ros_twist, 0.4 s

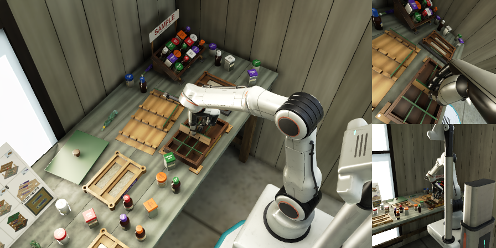R 544 -134 85, 1 24 -97, 5 -97 -24, 0, tips 21 57 176, 33 76 177, 8 76 178, -15 60 79, -31 59 72. Base. Camera 60 653 1288, 35 -52 -78, -83 -55 -1

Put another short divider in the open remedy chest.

twist: {linear: {x: 0.001, y: 0.002, z: -0.007}, angular: {x: -0.04, y: 0.03, z: -0.02}}
gripper: {position: 0.001}
thumb: {thumb_x: 0.000, thumb_y: 0.000, thumb_z: 0.000}
index: {index_x: 0.000, index_y: 0.000, index_z: 0.000}
middle: {middle_x: 0.000, middle_y: 0.000, middle_z: 0.000}
ring: {ring_x: 0.000, ring_y: 0.000, ring_z: 0.000}
little: {little_x: 0.000, little_y: 0.000, little_z: 0.000}
cmd_vel: {linear: {x: 0.000, y: 0.000}, angular: {z: 0.000}}
